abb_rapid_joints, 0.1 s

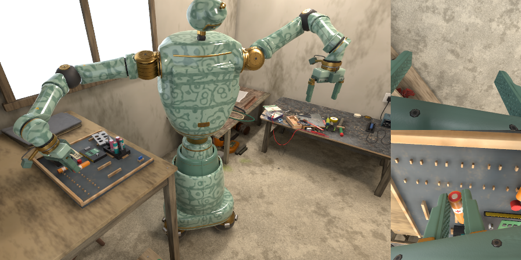R joints 79 86 -85 79 -102 103 -7, 374 -544 71, -14 33 -93, -60 -78 -19, 17. L joints 26 122 -19 120 144 -90 43, 342 456 252, 0 0 -100, 0 100 0, 110. Torso joints 281. Base. Camera 1129 -240 629, -85 17 -50, 20 98 0
T_ROB_R: MoveAbsJ [78.9,85.8,-85.0,79.2,-102.1,102.7,-6.7], vmax, fine, tool0;
T_ROB_R: g_MoveTo 16.8;
T_ROB_L: MoveAbsJ [26.0,122.1,-18.5,119.8,144.0,-90.1,43.0], vmax, fine, tool0;
T_ROB_L: g_MoveTo 110.0;
Set_torso [280.9];
Set_base [0.0,0.0,0.0];

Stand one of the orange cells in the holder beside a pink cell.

T_ROB_R: MoveAbsJ [78.8,97.7,-88.0,92.3,-88.7,87.1,-22.1], vmax, fine, tool0;
T_ROB_R: g_MoveTo 0.0;
T_ROB_L: MoveAbsJ [25.9,122.1,-18.6,119.8,143.9,-90.1,43.0], vmax, fine, tool0;
Set_base [0.1,0.1,0.0];
